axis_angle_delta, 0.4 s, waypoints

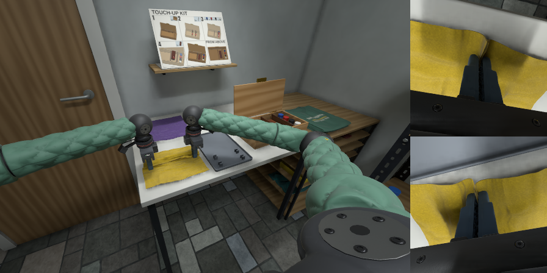R 680 -376 14, 0 0 -100, -98 19 0, 3. L 721 -171 14, 0 0 -100, 98 -20 0, 3. Base. Head -35 32. Camera 134 -56 522, 69 -48 -54, -57 -82 0

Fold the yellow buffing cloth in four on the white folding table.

right position: 0.8 -0.2 3.1; rotation: -0.10 0.64 -0.76 0.5; gripper: 0.1
left position: 0.8 -0.1 3.2; rotation: 0.77 -0.11 0.63 0.6; gripper: 0.1
base: 0.0 0.0 0.0
head: 0.1 0.0
